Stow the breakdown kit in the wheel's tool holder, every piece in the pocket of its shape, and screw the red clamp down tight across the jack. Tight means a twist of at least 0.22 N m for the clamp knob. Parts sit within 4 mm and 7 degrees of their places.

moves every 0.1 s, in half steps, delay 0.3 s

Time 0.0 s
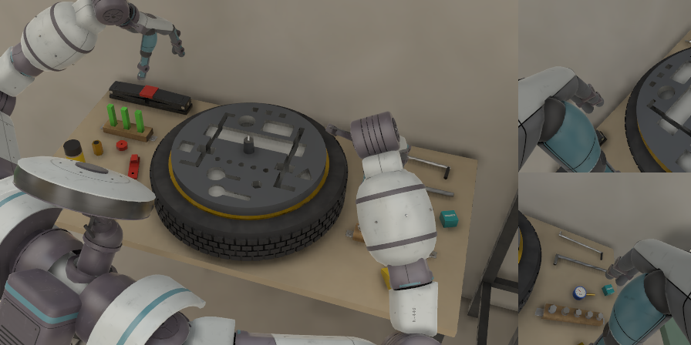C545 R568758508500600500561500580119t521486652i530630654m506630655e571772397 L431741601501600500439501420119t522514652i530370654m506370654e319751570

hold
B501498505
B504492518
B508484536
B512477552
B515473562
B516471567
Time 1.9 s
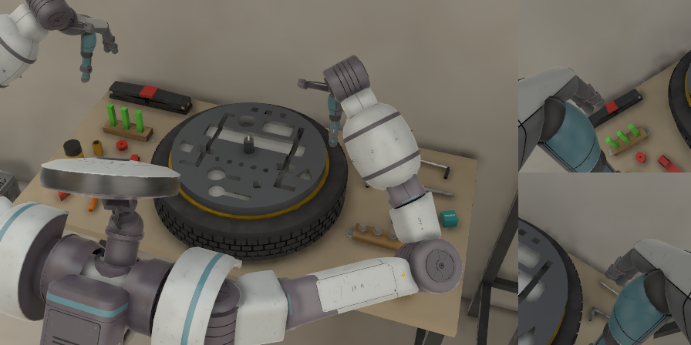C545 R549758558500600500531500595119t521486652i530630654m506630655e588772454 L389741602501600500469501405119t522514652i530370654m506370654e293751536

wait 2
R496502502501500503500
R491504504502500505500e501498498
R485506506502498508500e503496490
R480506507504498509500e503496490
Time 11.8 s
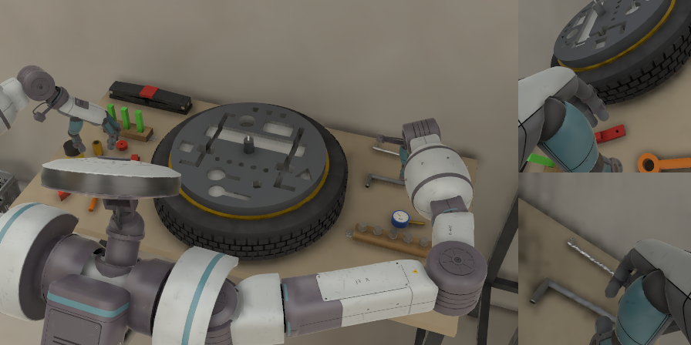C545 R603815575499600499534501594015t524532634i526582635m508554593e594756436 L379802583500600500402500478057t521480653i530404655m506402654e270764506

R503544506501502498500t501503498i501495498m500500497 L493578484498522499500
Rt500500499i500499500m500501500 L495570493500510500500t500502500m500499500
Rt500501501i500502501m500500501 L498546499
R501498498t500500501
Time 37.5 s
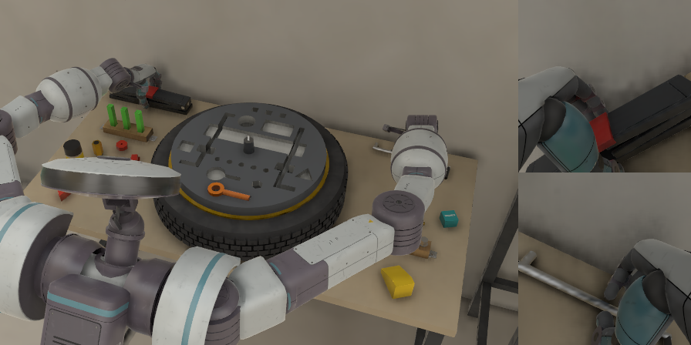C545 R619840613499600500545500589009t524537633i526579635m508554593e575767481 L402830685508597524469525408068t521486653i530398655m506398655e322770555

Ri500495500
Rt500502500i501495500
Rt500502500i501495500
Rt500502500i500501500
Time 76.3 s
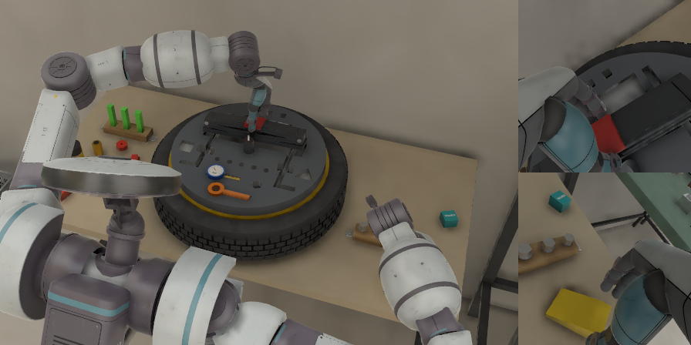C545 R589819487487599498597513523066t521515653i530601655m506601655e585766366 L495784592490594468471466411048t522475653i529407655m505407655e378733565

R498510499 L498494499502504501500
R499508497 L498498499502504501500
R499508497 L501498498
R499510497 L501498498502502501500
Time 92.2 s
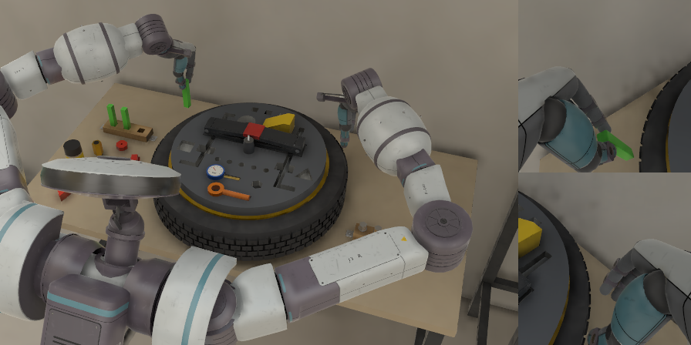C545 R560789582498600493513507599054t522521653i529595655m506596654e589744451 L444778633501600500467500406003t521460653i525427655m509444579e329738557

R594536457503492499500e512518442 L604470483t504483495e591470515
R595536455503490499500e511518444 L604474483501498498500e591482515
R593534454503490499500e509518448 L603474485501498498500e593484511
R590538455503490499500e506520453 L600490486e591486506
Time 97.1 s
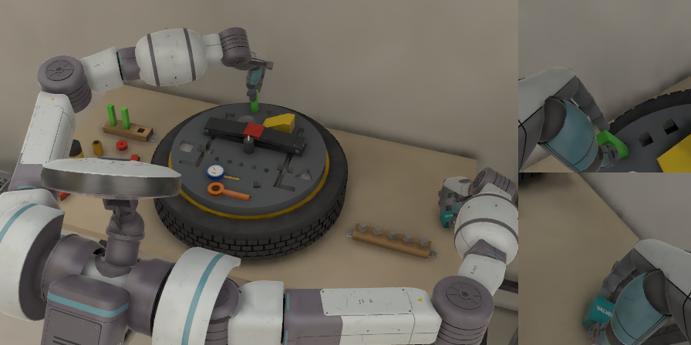C545 R633832547500600500487500599038t521527654i530586655m506586654e595764419 L494783626500600500472500404013t522466653i524420655m509445581e375736566

R498492499t503532490i500479494m500491497 L500492500m500500503
R497472501m500490497e501498498 L500472500e502482497
R489448503500498500500e500486496 L500448500t499500500m500500503e504470493
R467430506500494500500e499478493 L497420501m500500503e506462490
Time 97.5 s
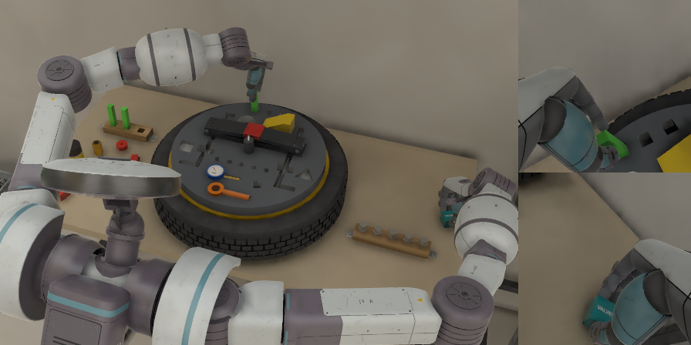C545 R633832547500600500487500599034t521531653i529585654m506586654e595764419 L494783626500600500472500404013t522466653i523418655m509445587e375736566

R442426509500490500500 L483416502t500502500i500498500e494460490
R419438514500486500500 L449450508t500503500m500500502
R405452517500482500500 L416496514500502500500m500500502
R399458523500482500500 L399524521e403522498
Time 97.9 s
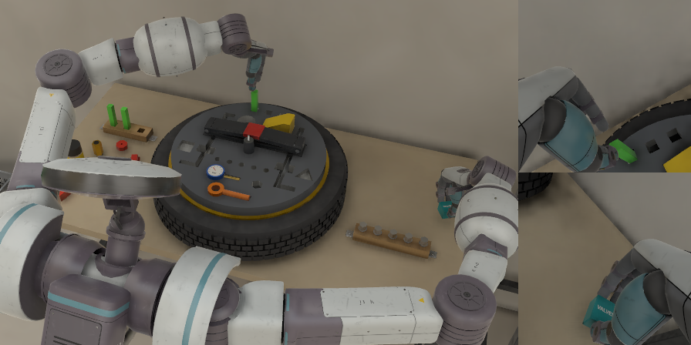C545 R628821548500600500484500599034t521531653i530585654m506586654e596762418 L494770626500600500472500404013t521465653i523418655m509446591e376730565

R398460522499482502500 L396532521498502499500e404522494
R400458519499482502500 L396534517498502499500e405520490
R403460516499482502500 L398534513
R402458518500482500500 L399532516500502500500
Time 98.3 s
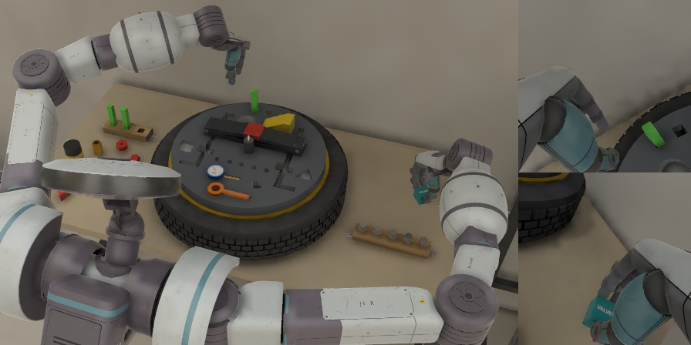C545 R608811552501600501472499596034t521531653i530585654m506586654e596759416 L476769629500600501471501404016t521468653i523416655m509446593e362730564

R400460519499482502500e499486527 L398536518499504502500e413528478
R399460521499482502500e498484529 L397534520e414524474
R401458520499482502500e497484533 L396532517e417524476
R401458520499484502500e496486535 L398530518500502500500e420524471
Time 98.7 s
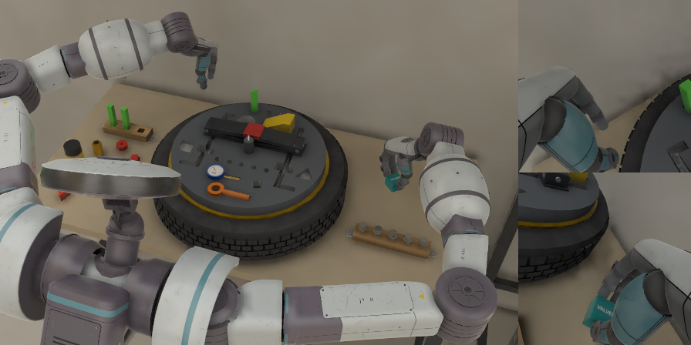C545 R588802555501600501460500592034t521531653i530585654m506586654e595757420 L455776632501600501469501405017t521468653i523416655m509446593e343735561

R401460517499484502500e496486539 L399534516e425528466
R400460519500482500500e494486543 L398534518498502499500e426526465
R401458520500482500500e492484546 L396534517498502499500e428524464
R401458520499482502500e490480550 L398530518500502500500e432520462
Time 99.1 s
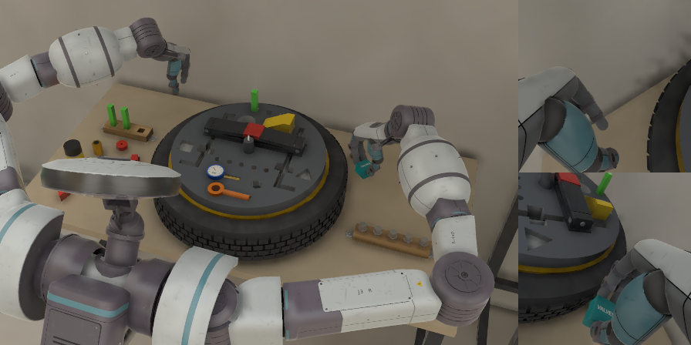C545 R567794559501600500449500586034t521531653i530585654m506586654e595754426 L433783636500600501467501405017t521468653i523416655m509446593e325740556

R401462517499482502500 L397536515500502500500e437524462
R400462519502482501500 L398534518500502500500e443522463
R399466521500482500500 L400536519500502500500e446524462
R397470520499482502500 L409544515500502500500e454524467
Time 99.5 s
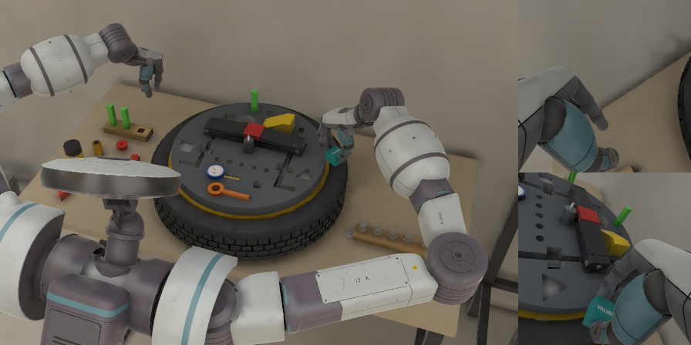C545 R546785563501600500438500579034t521531653i530585654m506586654e593751436 L412790640501600501466501406017t521468653i523416655m509446593e310745548

R397478520499482502500 L424556512e463526472
R396482521500484500500 L455560507e478522483
R394482520500484500500 L482548504
R392488519499482502500 L497530501
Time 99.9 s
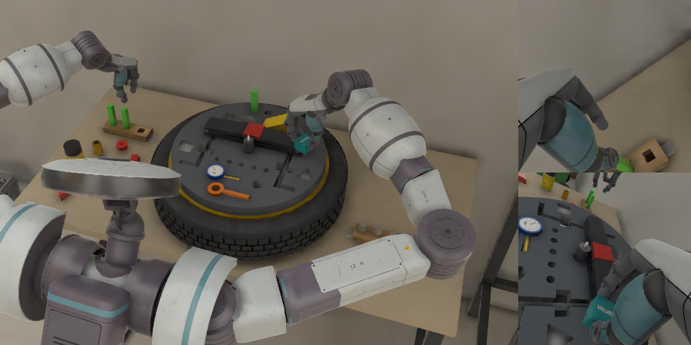C545 R524779567501600500429500570034t521531653i530585654m506586654e590747448 L392799643501600500464501407017t521468653i523416655m509446593e299750540

R394490520501482503500e467490571
R394490520502482501500e463482569
R395492519500482500500t504530491i499478494e461486570
R392500519500482500500e458494570 Le500500500
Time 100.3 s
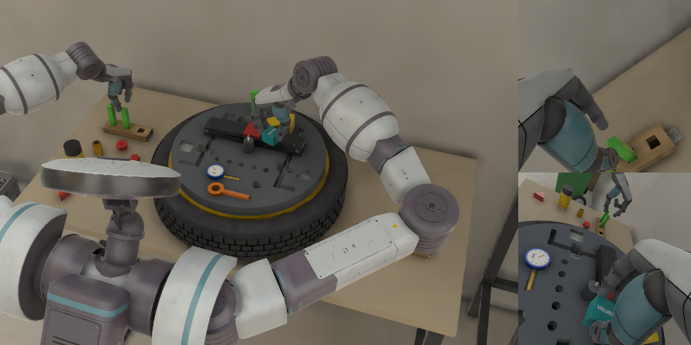C545 R502775571501600500420501560034t521531653i530585654m506586654e584744463 L388807644501600501464501407017t521468653i523416655m509446593e296754538

R394512520500484500500e451496574
R396514521502484501500e452500569 L500498500
R395522519499482502500e446502571
R395522519499482502500
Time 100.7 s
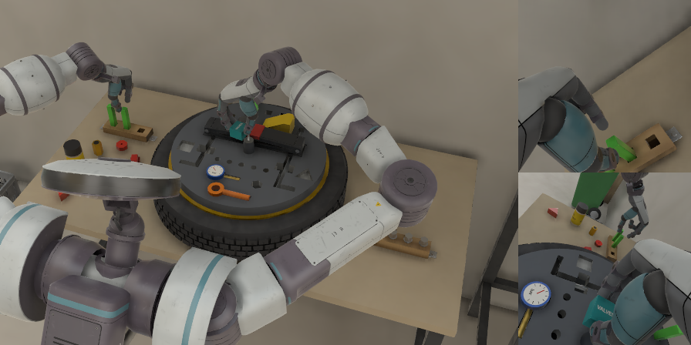C545 R479775575501600500413501550034t521531653i530584655m506585654e576741478 L388807644501600501465501407017t521468653i523416655m509446593e296755538

R397520520502484501500
R406538516502484501500e445518561
R422546516502486501500e454518548
R453554510e471524532
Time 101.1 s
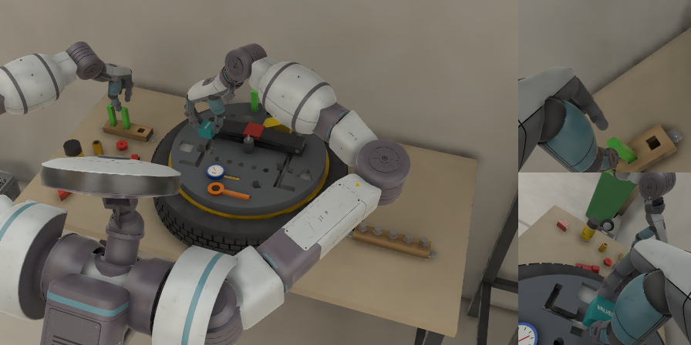C545 R457778580501600500408501538034t521531653i530584655m506585654e564741494 L388807644501600501465501407017t521468653i523416655m509446593e296753538

R480548503e490526513
R498528499e502516501
Re504504498
R501498498500498500500
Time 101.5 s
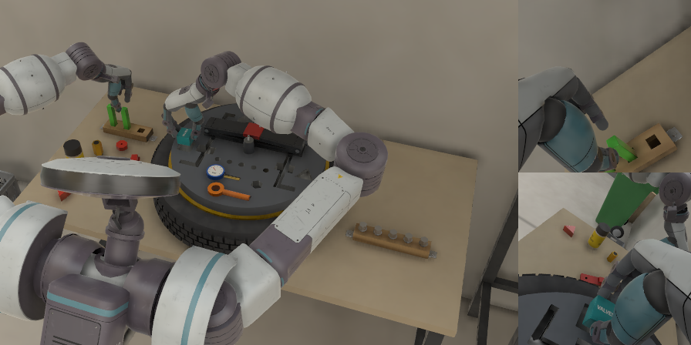C545 R444789582501600500405501531034t521531653i530584655m506585654e554745504 L387807644501600501465501407017t521468653i523416655m509446593e296754538

hold
R500500500500500500500
L502502501
R500500500 L502506501500502500500
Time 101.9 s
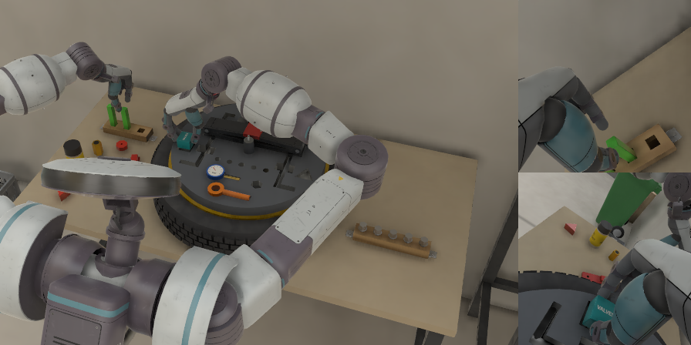C545 R444791582500600500405500531034t521531653i530584655m506585654e555747504 L388807644501600501464501407017t521468653i523416655m509446593e296754538

L500510500
L497512501
L500510500
R498504499503500502500 L500510500
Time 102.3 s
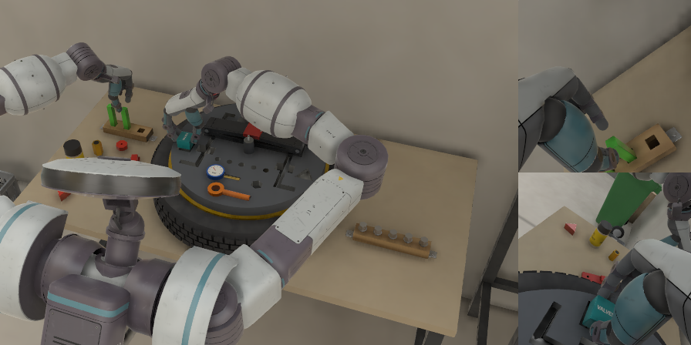C545 R444791582500600500405500531034t521531653i530584655m506585654e555747504 L388808644500600501464501407017t521468653i523416655m509446593e296754538

R499508497505498503500 L500510500
R499512497 L500512500
R500512500502500501500 L500512500
R499512502 L500512500
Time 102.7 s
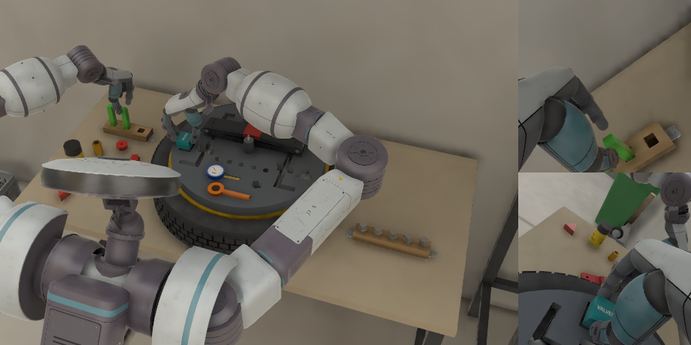C545 R443791582500600502405499531034t521531653i530584655m506585654e555747504 L388810644501600501464501407017t521468653i523416655m509446593e296755538

R502510501 L500512500
R500510500 L500512500
R500508500 L500510500
R500506500
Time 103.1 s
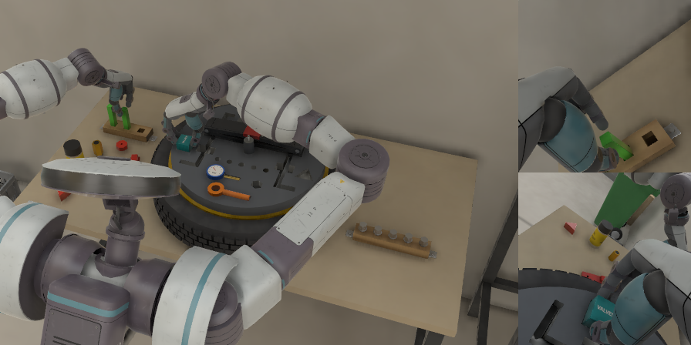C545 R443794582499600503405498530034t521531653i530584655m506585654e556749504 L388813644501600501464501407017t521468653i523416655m509446593e296756538

hold
hold
Rt502520495i499485496m500493498
Rt501505499i500496499m500498499
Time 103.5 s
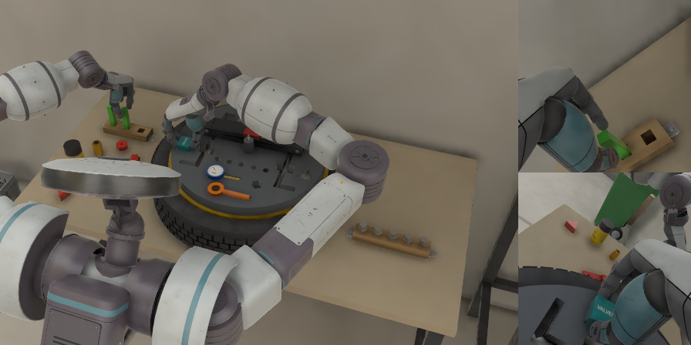C545 R443795582499600503405498530034t521531653i530584655m506585654e556750504 L388815644501600501464501407017t521468653i523416655m509446593e296757538

Rt500499500i500501500m500501500
hold
Rt500500499i500501500m500501500
Rt500499500m500501500
Rt500497500i500503500m500504500
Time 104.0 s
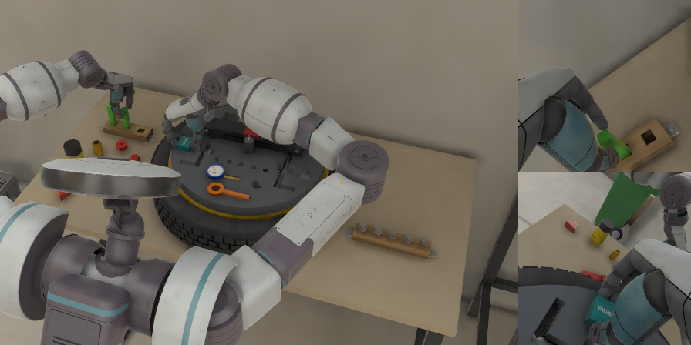C545 R443795582499600503405498530036t521529653i530586655m506586654e556750504 L388814644501600501464501407017t521468653i523416655m509446593e296757538

Rt500493500i500508500m500507500
Rt500495500i500507500m500505500
Rt500497500i500503499m500502500
R500494500
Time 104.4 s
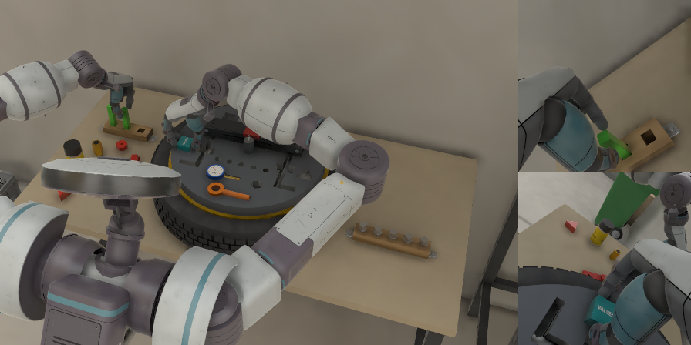C545 R443795582499600503405498530040t521527653i530587655m506588654e556750504 L388814644501600501464501407017t521468653i523416655m509446593e296757538

R500474500t500501500i500499500
R501452498e499474497
R504432498e501464494
R517436494e506468490
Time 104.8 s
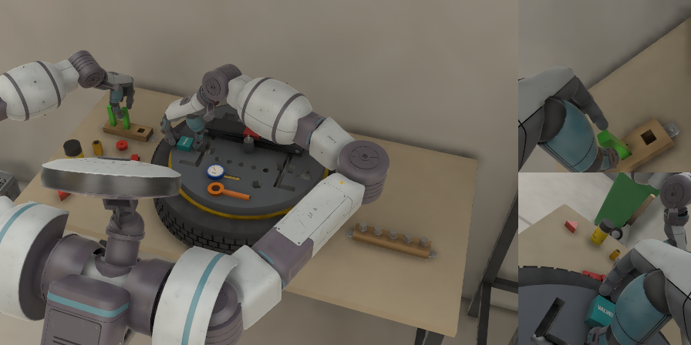C545 R443795582499600503405498530050t521522653i530593654m506593654e556750504 L388814644501600501464501407017t521468653i523416655m509446593e296757538

R547478483e531494469
R567520476e548518456
R564536476e544522458
R544526483
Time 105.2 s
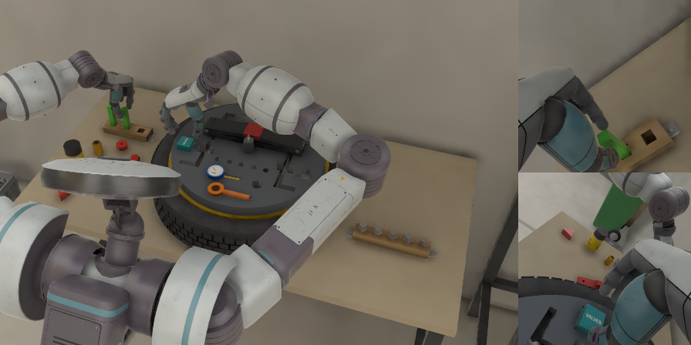C545 R445783581499600503405498530049t521523653i530593655m506593654e556744502 L388814644501600501464501407017t521468653i523416655m509446593e296757538

R518512492
hold
hold
hold
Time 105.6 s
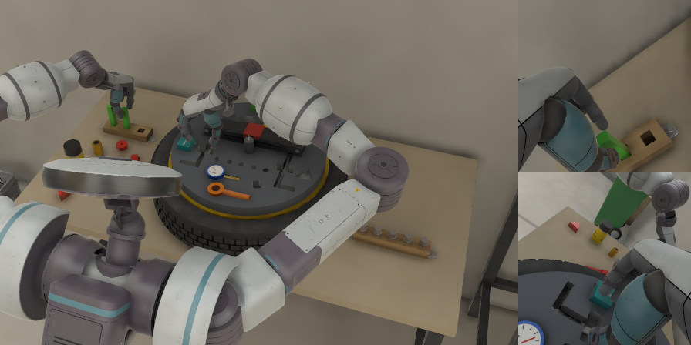C545 R457788577499600503405498530049t521523653i530593655m506593654e565747494 L388814644501600501464501407017t521468653i523416655m509446593e296757538

Ri500501500
Rt500494501i499508501m500492496
Rt500482502i496520502m501478482
Rt500472501i493526500m502465459
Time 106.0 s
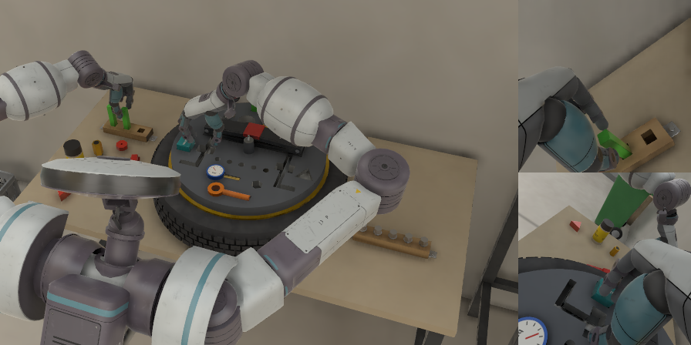C545 R457788577499600503405498530049t521523653i530593655m506593654e565748494 L388814644501600501464501407017t521468653i523416655m509446593e296757538

Rt500471499i493524498m502471451
Rt500479497i495518496m502485460
Ri498510497
Rm501500491
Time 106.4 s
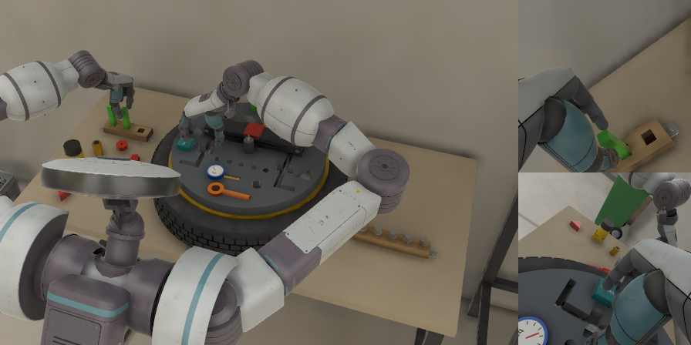C545 R457788577499600503405498530063t521507655i526612657m507569635e565748494 L388814644501600501464501407017t521468653i523416655m509446593e296757538

Rm500500497
Rt501502501i500498501 Lt500497500i500504500
Rt501506501i500495501 Lt500494500i501507500
Rt500509501i500492501
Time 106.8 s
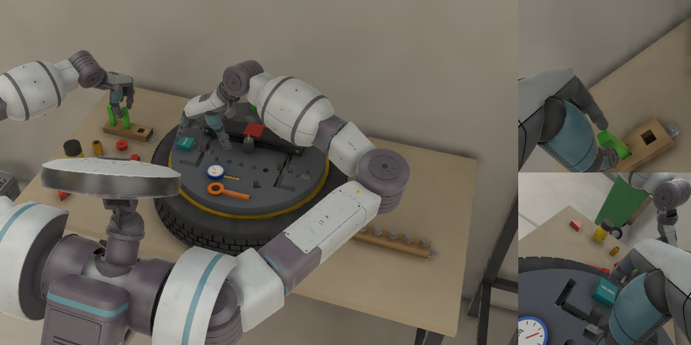C545 R457788577499600503405498530084t521486652i522628653m509554595e565748494 L388814644501600501464501407017t521468653i523416655m509446593e296757538

Rt500511501i500490500 Lt500495500i501507500
Rt500511501i500490500 Lt500496500i501506500
Ri500490500 Lt500496500i501506500
Ri500490500 Lt500499499i500503499
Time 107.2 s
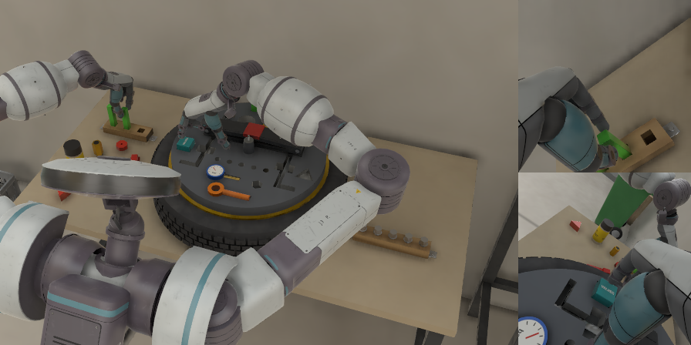C545 R457788577499600503405498530077t522490653i522621655m508554593e565748494 L388814644501600501464501407009t521464653i524422655m509446593e296757538

Rt500501498i500495500 Lt501493498i501508497m500500498
Rt500505499i500496500 Lt501486496i502514495m500501496
Rt500508500i500496500 Lt502483495i503516494
Rt500510500 Li502515495m500500496
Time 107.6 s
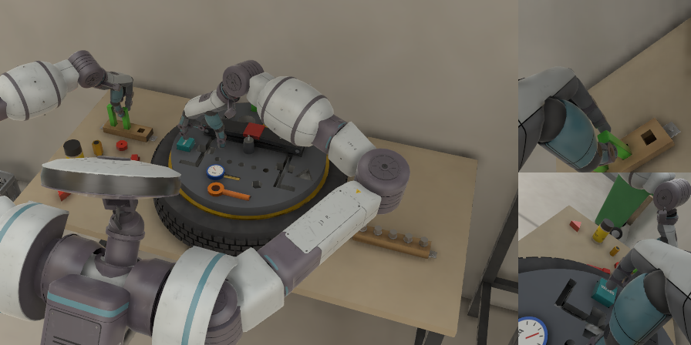C545 R457788577499600503405498530059t522502654i522608655m508554593e565748494 L388814644501600501464501407005t521462654i524426656m509446593e296757538

Rt500502500i500496500m500500499 Lt502484495i502516494m500500496
Ri499500500 Li502516495m500500496
Rt499500500i499500500 Lm500500496
Ri500499500
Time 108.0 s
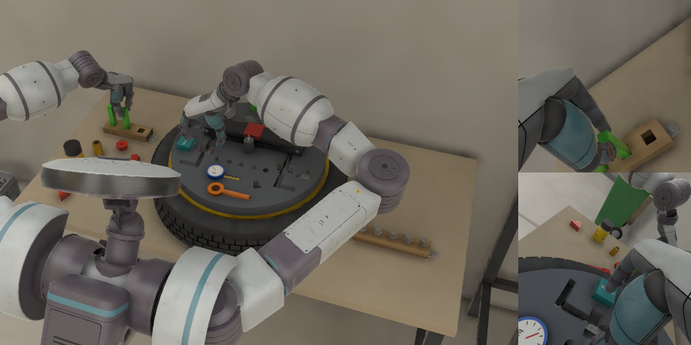C545 R457788577499600503405498530049t522509654i522603655m508554593e565748494 L388815644501600501464501407003t521460653i525428655m509446589e296757538

Rt500508500i501492500m500500498 Lm500500496
Rt500501500i501500500m500500501
Rt500502500i500502500m500500501 Lt503484495m500500496
R506498497500504500500t500501500i500498500 L500494500
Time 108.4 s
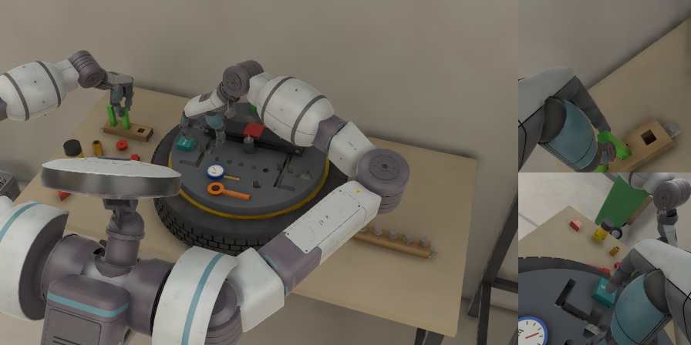C545 R457788577499600503405498530047t521510653i521602655m508554592e565748494 L388814644501600501464501407003t521460653i524428655m509446584e296757538

R527492490500514500500t500505500i500492500 L500474500
R550484480500524500500t500508500i500489500 L501446498m500498499e502480501
R569478472499534502500t500510500i501489500 L506418497e505470503
R575476469499538502500t500511500i500495500 L519406495e510464506
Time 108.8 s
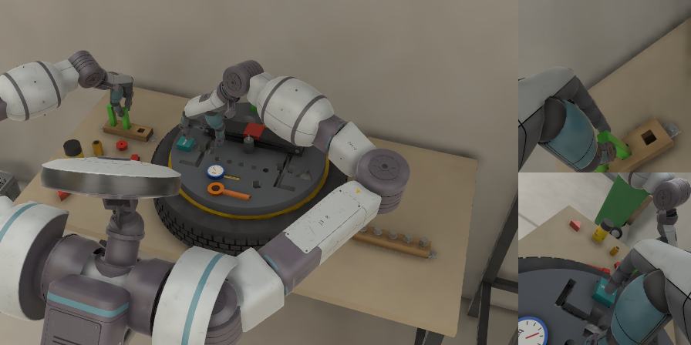C545 R457788576499600503405498531043t521514654i522600655m508554593e565748493 L388814644501600501464501407003t521460653i524428655m509446580e296757538

R575476469499538502500t500510500i501495500 L546412492
R574480471500538500500t500501499i500495499 L573428489
R576482472498538499500t500499500i500499500e540482426 L591446485
R578480473498540499500t500501500i500499500e534478425 L597452484500498500500
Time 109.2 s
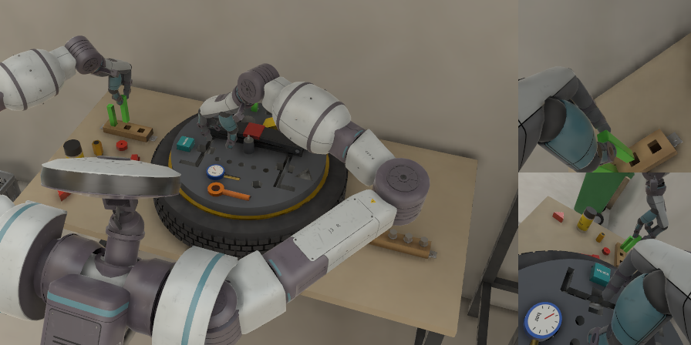C545 R470784572499600503414498551027t521524654i522588655m508554593e575744481 L389800644501600501464501407003t521460653i524427655m509444579e297751538

R576478472500540500500t500503500i500498500e532482424 L598452482e557470537
R575482469500538500500t500501500i499500500e529490425 L596452481500498500500e560462536
R577488470500538500500t500503500i499500500 L598448482e564464534
R577504470498538499500t500506499i500496499m500500499 L598458482e570470535
